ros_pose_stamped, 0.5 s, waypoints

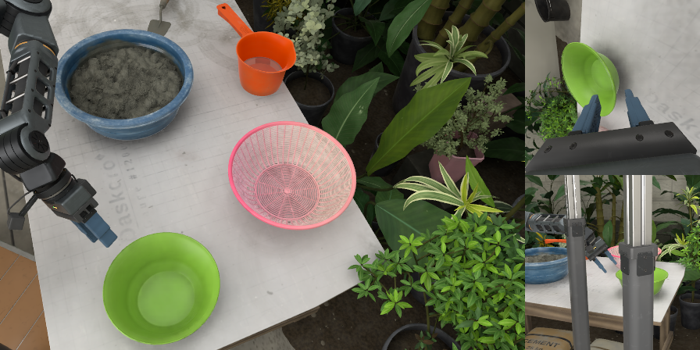R 336 -467 742, -11 -58 -81, 14 80 -59, 44. Camera 80 -831 1558, 54 13 -83, 37 -92 10
pose: {position: {x: 0.3363, y: -0.4673, z: 0.7417}, orientation: {x: -0.086, y: -0.947, z: 0.307, w: 0.032}}
gripper: {position: 0.0443}

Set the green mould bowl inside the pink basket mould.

pose: {position: {x: 0.3348, y: -0.4706, z: 0.7339}, orientation: {x: -0.086, y: -0.947, z: 0.309, w: 0.031}}
